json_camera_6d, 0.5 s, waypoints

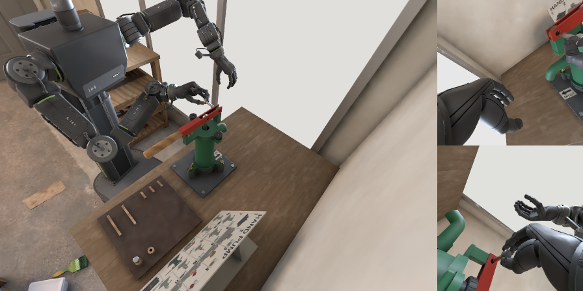R -55 -172 805, 73 54 -42, 68 -63 36, 10, tips 13 28 104, 21 49 105, 6 51 105, -8 37 47, -18 35 42. L 24 -267 911, -8 63 77, -87 -43 26, 35, tips 12 -16 105, 18 -63 105, 3 -63 105, -10 -63 102, -23 -64 91. Base. Camera 839, 7 -63 -77
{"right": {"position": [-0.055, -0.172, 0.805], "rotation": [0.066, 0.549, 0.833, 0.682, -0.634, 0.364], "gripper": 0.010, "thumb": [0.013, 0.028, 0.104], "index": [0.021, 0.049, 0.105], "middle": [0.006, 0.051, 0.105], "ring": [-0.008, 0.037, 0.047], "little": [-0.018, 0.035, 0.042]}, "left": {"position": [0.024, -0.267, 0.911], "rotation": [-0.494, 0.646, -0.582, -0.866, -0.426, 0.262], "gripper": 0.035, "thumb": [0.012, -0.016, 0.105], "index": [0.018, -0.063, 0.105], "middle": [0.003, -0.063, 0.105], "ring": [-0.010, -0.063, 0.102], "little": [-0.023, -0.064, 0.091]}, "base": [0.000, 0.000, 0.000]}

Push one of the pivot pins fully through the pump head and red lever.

{"right": {"position": [-0.044, -0.164, 0.799], "rotation": [0.070, 0.552, 0.831, 0.681, -0.635, 0.365], "gripper": 0.000, "thumb": [0.014, 0.044, 0.098], "index": [0.018, 0.039, 0.102], "middle": [0.005, 0.043, 0.102], "ring": [-0.008, 0.037, 0.047], "little": [-0.018, 0.035, 0.042]}, "left": {"position": [0.024, -0.267, 0.911], "rotation": [-0.494, 0.647, -0.581, -0.866, -0.426, 0.262], "gripper": 0.035, "thumb": [0.012, -0.016, 0.104], "index": [0.018, -0.062, 0.106], "middle": [0.003, -0.063, 0.105], "ring": [-0.010, -0.063, 0.101], "little": [-0.023, -0.064, 0.091]}, "base": [0.000, 0.000, 0.000]}
